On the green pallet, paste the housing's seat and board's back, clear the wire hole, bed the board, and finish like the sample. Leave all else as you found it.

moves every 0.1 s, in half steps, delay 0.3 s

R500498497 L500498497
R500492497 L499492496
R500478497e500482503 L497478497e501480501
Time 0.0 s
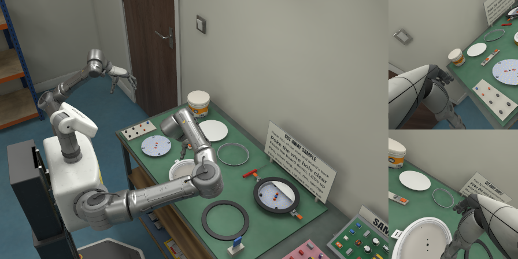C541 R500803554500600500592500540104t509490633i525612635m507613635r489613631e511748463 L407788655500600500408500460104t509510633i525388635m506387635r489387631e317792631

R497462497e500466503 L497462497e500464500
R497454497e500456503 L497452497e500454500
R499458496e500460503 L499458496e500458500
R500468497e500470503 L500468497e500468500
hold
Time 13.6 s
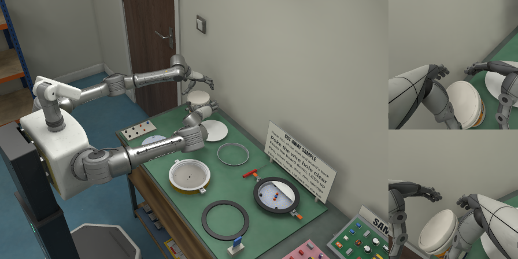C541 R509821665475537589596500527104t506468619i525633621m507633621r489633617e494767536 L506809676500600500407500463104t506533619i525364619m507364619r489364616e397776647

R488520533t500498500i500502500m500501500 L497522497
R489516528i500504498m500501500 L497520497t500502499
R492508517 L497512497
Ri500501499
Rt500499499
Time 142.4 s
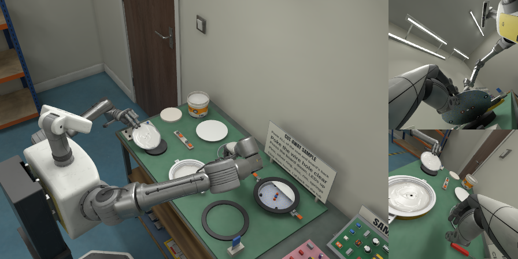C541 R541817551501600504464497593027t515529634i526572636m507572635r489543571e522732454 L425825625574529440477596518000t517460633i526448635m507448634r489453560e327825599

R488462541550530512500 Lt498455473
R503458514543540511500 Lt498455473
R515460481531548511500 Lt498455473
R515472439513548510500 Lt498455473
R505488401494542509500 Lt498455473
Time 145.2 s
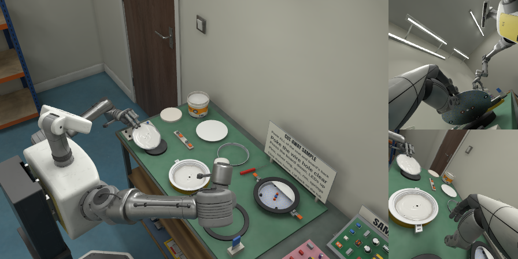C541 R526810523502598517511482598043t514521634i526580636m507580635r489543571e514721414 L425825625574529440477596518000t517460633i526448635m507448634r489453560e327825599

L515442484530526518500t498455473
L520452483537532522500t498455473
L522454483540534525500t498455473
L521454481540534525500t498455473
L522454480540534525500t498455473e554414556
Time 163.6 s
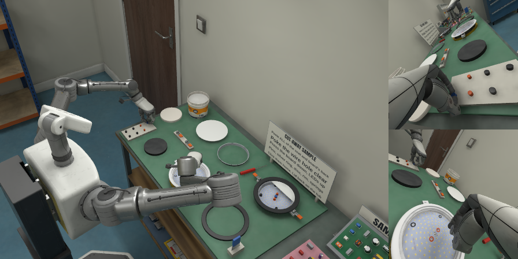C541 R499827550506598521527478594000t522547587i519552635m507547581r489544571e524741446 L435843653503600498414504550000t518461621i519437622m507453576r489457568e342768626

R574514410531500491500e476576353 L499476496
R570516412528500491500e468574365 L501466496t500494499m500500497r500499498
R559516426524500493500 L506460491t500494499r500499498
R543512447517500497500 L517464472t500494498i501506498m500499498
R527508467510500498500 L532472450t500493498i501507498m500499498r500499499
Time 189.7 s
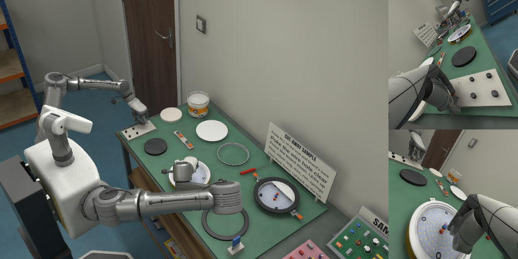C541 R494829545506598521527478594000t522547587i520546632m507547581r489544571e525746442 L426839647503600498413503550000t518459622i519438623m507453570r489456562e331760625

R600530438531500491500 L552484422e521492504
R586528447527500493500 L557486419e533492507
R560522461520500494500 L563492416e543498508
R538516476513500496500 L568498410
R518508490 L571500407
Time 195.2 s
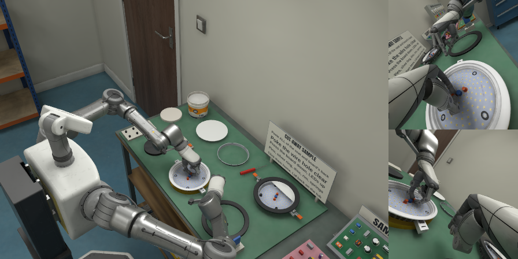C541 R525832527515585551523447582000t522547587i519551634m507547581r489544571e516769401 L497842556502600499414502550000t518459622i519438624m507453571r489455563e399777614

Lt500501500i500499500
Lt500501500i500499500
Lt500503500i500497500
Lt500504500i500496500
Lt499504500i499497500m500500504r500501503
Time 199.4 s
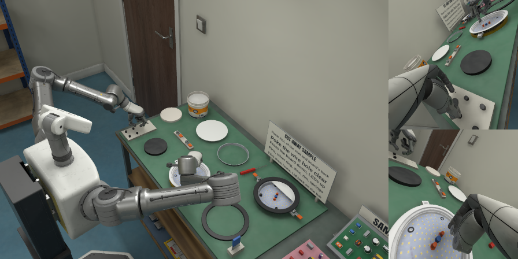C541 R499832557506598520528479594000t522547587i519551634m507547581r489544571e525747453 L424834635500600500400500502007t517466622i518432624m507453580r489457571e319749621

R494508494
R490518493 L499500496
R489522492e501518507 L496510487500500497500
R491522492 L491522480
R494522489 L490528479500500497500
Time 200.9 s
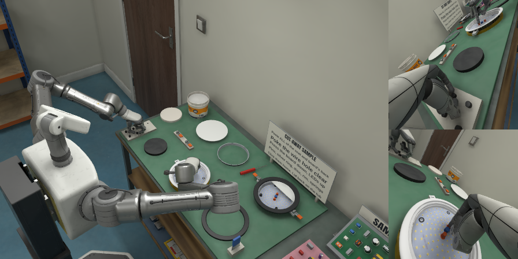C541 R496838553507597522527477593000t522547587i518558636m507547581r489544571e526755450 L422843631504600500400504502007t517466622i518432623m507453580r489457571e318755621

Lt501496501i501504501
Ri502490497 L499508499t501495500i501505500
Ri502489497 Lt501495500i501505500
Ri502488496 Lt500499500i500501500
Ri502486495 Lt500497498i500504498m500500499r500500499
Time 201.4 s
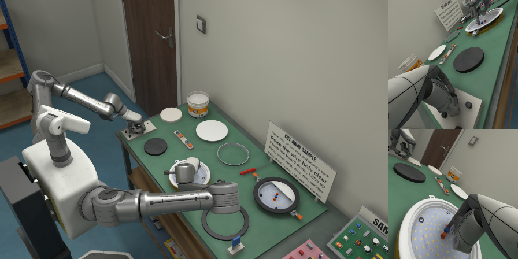C541 R496838553507597523527476593000t522547587i518558636m507547581r489544571e526755450 L423843631504600500400504502001t518462622i519435624m507453580r489457571e318755621

Ri502486495 Lt501494498i501507497m500500496r500500497
Lt500493498
R500534489i502487495 Lt500494498m500500497r500500497
R500522494i502487495 L500502497t500494498m500500497r500500497
R501508499i502486495e499488513 L500498497t500494498m500500497r500500497
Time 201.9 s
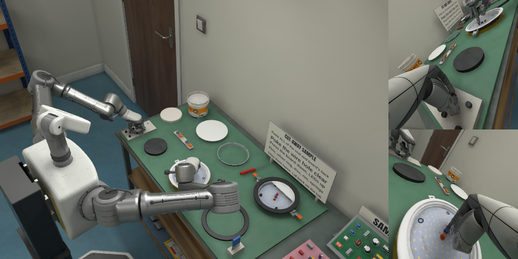C541 R497839554507597523527476593000t522547587i518555635m507547581r489544571e526755451 L422843631504600500400504502000t518460621i519437623m507453577r489457569e318755621

R503484503e496468516 L500490497t500494498m500500497r500499497
R504460501 L499484496t500493498m500500497r500499497
R511434480501498499500i502491496 L499478496t500495499i500505498m500500497r500499497
R522430457506500497500i499503501 L499474496t500497500i500503499m500500497
R555460447518500496500i499507503 L501464493t500498499i500502499m500499499r500499499
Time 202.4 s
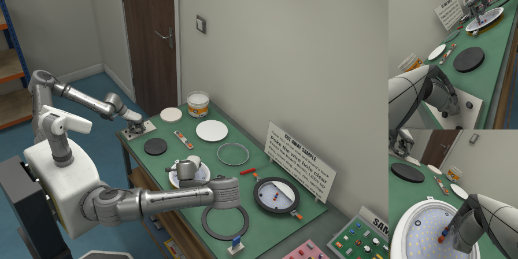C541 R497837555506598520528479594000t522547587i520546632m507547581r489544571e525752452 L423843631504600500400504502000t518460622i519437623m507453572r489456564e317755620

R584498448530500493500i499504502e502566378 L507458487m500499501r500499501
R603524449537500491500i499504501e493602376 L524464467t500497499
R600532455537500491500 L540474444t500497499m500500502r500500502
R576530462528500491500 L550484432
R551520474517500494500i500499500 L557486427501500501500t500496499i501504499
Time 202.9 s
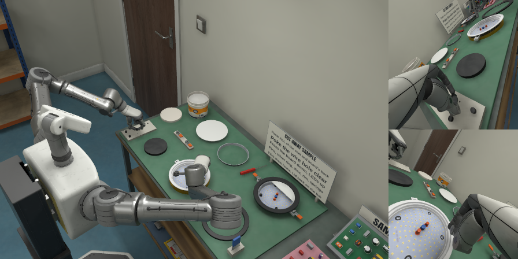C541 R511826546510593535526464589000t522547587i519549634m507547581r489544571e525750432 L424834629504600500400504502000t518461622i519436623m507452570r489455562e316750620

R523510488508500497500 L570490429503500503500i501505498m500500499r500500499e571536525
R507504496i500499500 L581494431504500501500t500495499m500500498r500499498e588542525
Ri500501500 L590498431504500501500t500496498m500499498r500499498e603548523
L593500431504500501500t500497499i500502499m500500499r500500499
L593496431504500501500t500497499m500500501r500501501
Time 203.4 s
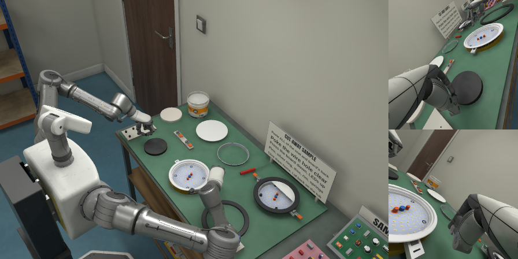C541 R525831540515585551523447582000t522547587i519551634m507547581r489544571e521770413 L440830612502600502400502502000t518461622i519437623m507452571r489455563e326756623

Ri500502501 L591496433506500503500t500497499i501503499
L591496433507500501500t500496499i501504498
L594498433507500501500t500497499e623524486
L593498434506500503500t500496499
L590496434506500503500t500495498i500505498m500500499r500499499
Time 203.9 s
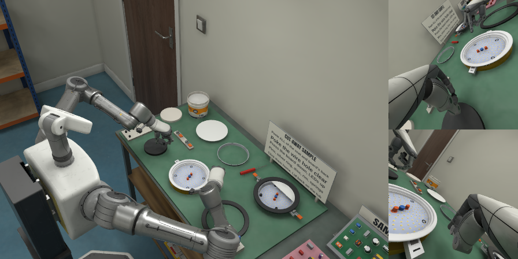C541 R526831540515585551524447582000t522547587i519550634m507547581r489544571e521771413 L464830594499600506400499502000t518461622i519436623m507452571r489455563e355768627

L586500436506500500500t500494498m500500498r500499498
R497498500 L580506438506500500500t500494498i501506498
L559520451t500493498i501507497
L536534463t500493498m500499499r500500499e546524473
L518540476501500499500t500493498
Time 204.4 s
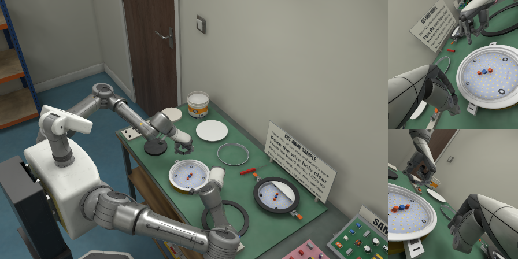C541 R526831539515585551524447582000t522547587i519551634m507547581r489544571e521771413 L489830577496599511400496501000t518460622i519437623m507452569r489454562e387773620

L508532486t500493498
L501518493t500494498i501506498
Lt500497499i501504499
L497500500t500497499i501503499m500501502r500500501
Lt500497499r500501502
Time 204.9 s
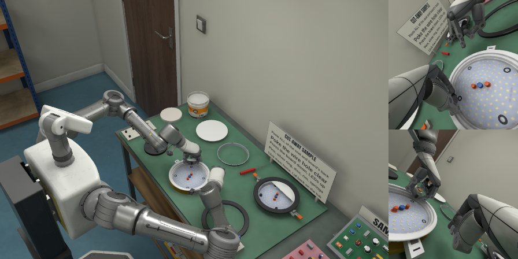C541 R526831540515585551524447582000t522547587i519551634m507547581r489544571e521771413 L497838569496599512400496501000t518460622i519437623m507451568r489454560e400778613

Lt499497499m500501503r500501503
Lt500497499
R496498501 L496498501
R494498503 L494498503
hold
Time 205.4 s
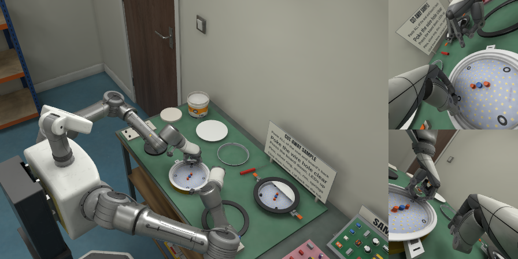C541 R526832540515585551524447582000t522547587i519551634m507547581r489544571e521771413 L497839569496599512400496501000t518460622i519437624m507452571r489455563e400779613

hold
hold
L499502499
L497506497
L497506497
L497506497
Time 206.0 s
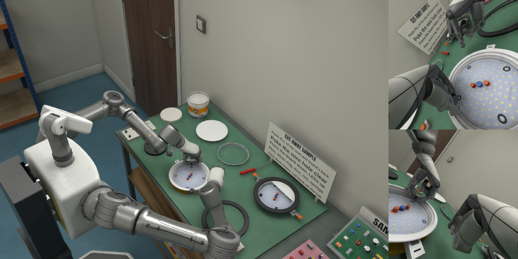C541 R525832540514585551524447582000t522547587i519551634m507547581r489544571e521771413 L497839569496599512400496501000t518460622i519437624m507452572r489455564e399779613

hold
hold
hold
L497502500
L497504500
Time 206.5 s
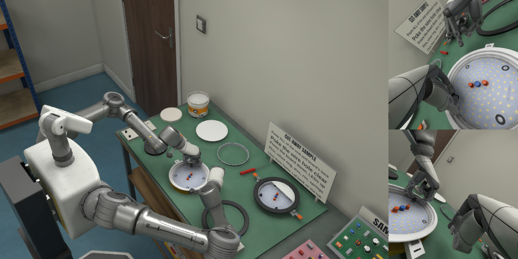C541 R525832540514585551524447582000t522547587i519551634m507547581r489544571e521771413 L497840569496599512400496501000t518460622i519437624m507452572r489455564e399780613

L497506500
hold
hold
hold
L497500500
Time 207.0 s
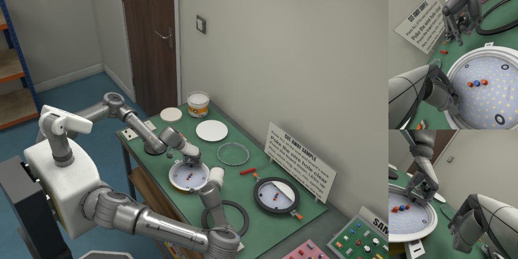C541 R525832540514585551524447582000t522547587i519551634m507547581r489544571e521771413 L497842569496599512400496501000t518460622i519437624m507452572r489455564e399781613

L497502500t500498499i500503499
Lt500499500i500501500
Lt500501500i500499500
Li500499500
Lt500501500i500498500
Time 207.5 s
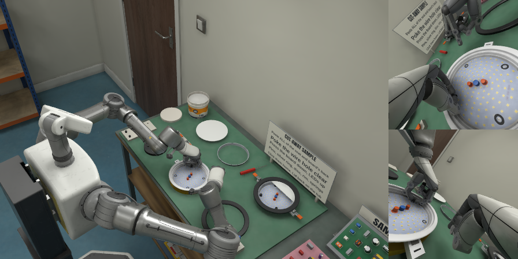C541 R525832540514585551524447582000t522547587i519551634m507547581r489544571e521771413 L497842569496599512400496501000t518460622i519437624m507452572r489455564e399782613

Lt500501500
Lt500503500i500497500
Li500497500
hold
Lt500501500
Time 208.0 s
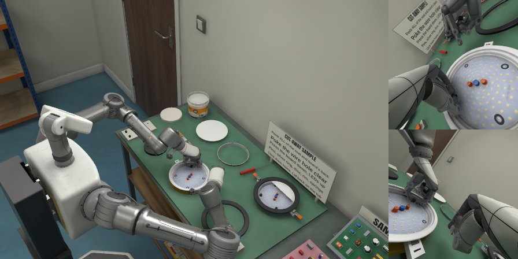C541 R525832540514585551524447582000t522547587i519551634m507547581r489544571e521771413 L497842569496599512400496501002t518462622i519435624m507452572r489455564e399782613

Lt500501500
L497490500
L497480500
L497466500t500501500m500500503r500501503
L494454503i499500500m500501506r500501505
L476444513500502500500m500500506r500501505
L454442527497504500500m500500505r500501504
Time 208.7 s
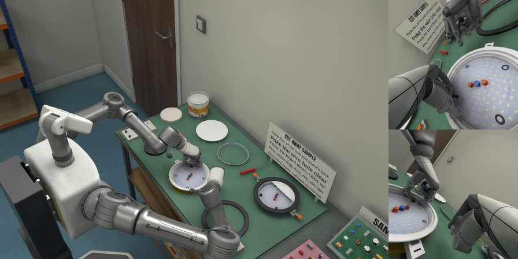C541 R525832540514585551524447582000t522547587i519551634m507547581r489544571e521771413 L497840569496599512400496501006t517465622i519432624m507452572r489455564e399781613

L420454547494508500500e417456545
L396470566494510500500r500500502
L382478575494510500500
L381480576494510500500
L383486582494510500500
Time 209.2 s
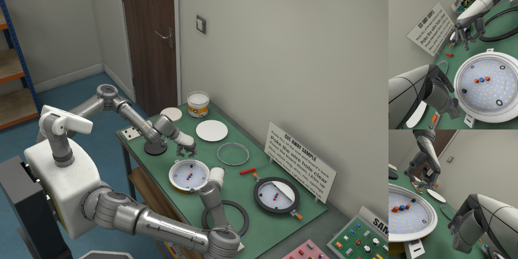C541 R526832540514585551524447581000t522547587i519551634m507547581r489544571e521771413 L488828574497599511400497505007t517466622i518432624m507453579r489457570e389771620

R496498501 L389492585494510500500e361448510
R489496509497500500500 L393502592493508501500
R479492519493500501500 L398508599493508501500
R462488533487500504500 L405516606496508501500
R445484547480500506500e524430590 L412522607497508500500
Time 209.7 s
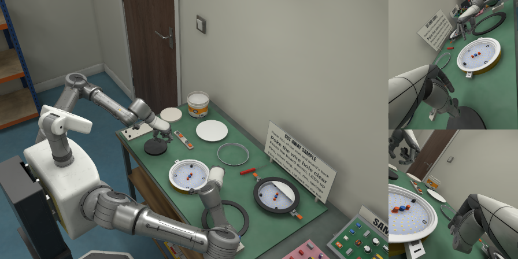C541 R525831540514585551524447582000t522547587i519551634m507547581r489544571e521771413 L458823595499600507401498514007t517466622i518432624m507453580r489456571e352761627

R436482557475500506500 L418526610496508501500
R428480562472500506500 L419528611496508501500
R426482562472500506500e498416633 L425528603497506500500
R431484561475500506500e489420629 L433522588497506500500
R451504561482502504500e484454616 L450516566
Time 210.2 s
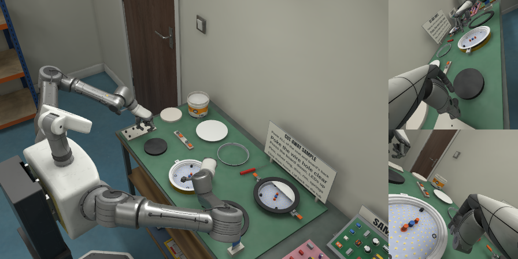C541 R514829550511591539525459588000t522547587i519551634m507547581r489544571e525758431 L434828622500600503402499521007t517466622i518432624m507453580r489456571e327750623

R471522558489502503500e485492595 L471508538500504500500
R489528543e492516559 L487504516
R497522525
R500512508500500500500
R499502501
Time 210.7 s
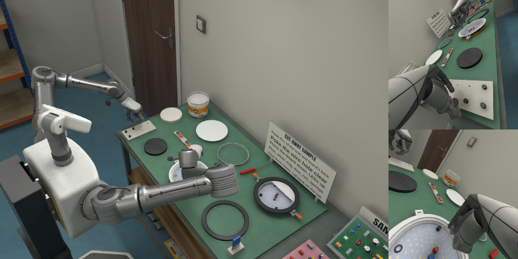C541 R499830566506598521527478594000t522547587i519551634m507547581r489544571e523743461 L419834643500600500403500526007t517466622i518432624m507453580r489456571e321750621

hold
hold
hold
hold
R503498494 L501498496
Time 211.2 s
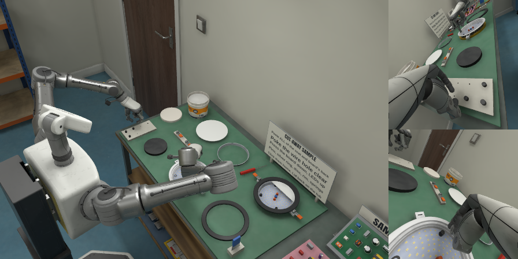C541 R499833570506598520527479594000t522547587i519551634m507547581r489544571e522746465 L419834644500600500404500526007t517466622i518432624m507453580r489456571e320750621

R503498494 L503498494
hold
L501496496
R500498497
hold
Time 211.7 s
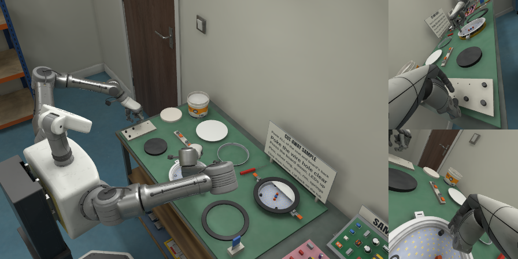C541 R500833569506598520527479594000t522547587i519551634m507547581r489544571e523746465 L419834644500600500403500526007t517466622i518432624m507453580r489456571e321750621

R499502496
R493510496
R489518494 L497502494
R490522490 L491514489499500499500
R491522489 L487524482499500496500
R494520489 L486528480499500496500
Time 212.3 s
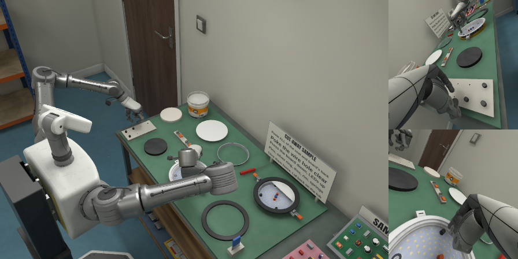C541 R499834569506598520527479594000t522547587i519551634m507547581r489544571e523747465 L419834644500600500404500526007t517466622i518432624m507453580r489456571e321750621

R497520489 L489528486499500496500
R497528486 L494526492500500497500
R498536487i500498499 L500520497
R498540487 L501516499
R500542489i500497499 L503510500t500497500i500503500
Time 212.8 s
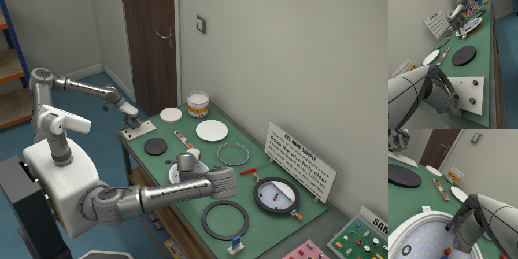C541 R497838567506598521527478594000t522547587i519554635m507547581r489544571e523752464 L416841640503600499404504526007t517466622i518432624m507453580r489456571e319752621

R500542489 Lt501496500i501505500
Ri500495499 L500508500
Ri501494498 Lt500496500i500504500
Ri501492498 Lt500496501i499499501
hold
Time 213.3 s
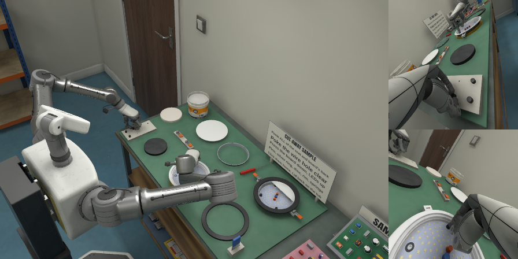C541 R497838566507597523527476593000t522547587i518557636m507547581r489544571e524755462 L416843640504600499404504526003t517463622i519435623m507453580r489456571e319754621

Ri502488496 Lt500499500i500502500
Ri502489497 Lt500498499i501506498m500500498r500500497
Ri502488496 Lt500495498i501508497m500500496
Ri502487496 Lt500495498r500500497
R501536493 L500504500t500495499m500500497r500500497
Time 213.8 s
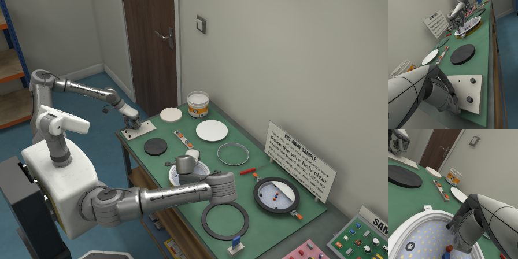C541 R497838566507597524527475593000t522547587i518558636m507547581r489544571e524755462 L416843640504600499404504526000t518460622i519435623m507453580r489456571e319754621

R503524497i502488496e495492520 L500500500t500495499m500500497r500500497
R504506504i502487495 L500496500
R506484508i502487495 L499488499t500495498m500500497r500499497
R506460497i502488495 L499480499
R510428470i500498499 L499474496t500495498i501505498m500500497r500499497
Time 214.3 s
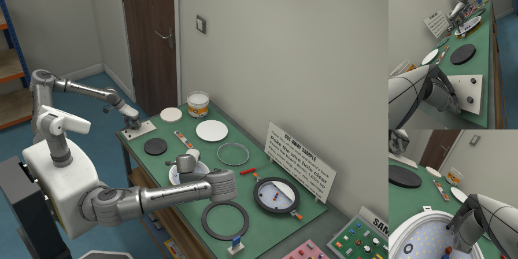C541 R497838567506597523527477593000t522547587i518554635m507547581r489544571e524754463 L416843640504600499404504526000t518460621i519437623m507453574r489456566e319754621

R516428435504500499500i499503502e506446428 L500468492t500497500i501503500m500500497r500499497e506482500
R530460401511500497500i499505502e513492381 L503458489t499498500i500502500m500499498r500499499
R543496377518500496500i499504502e513534344 L514456477m500499501r500500501
R550514367520500494500 L533468452t500498499r500500502
R550518364523500494500i500502501 L547478432t500497499i501504499m500500502
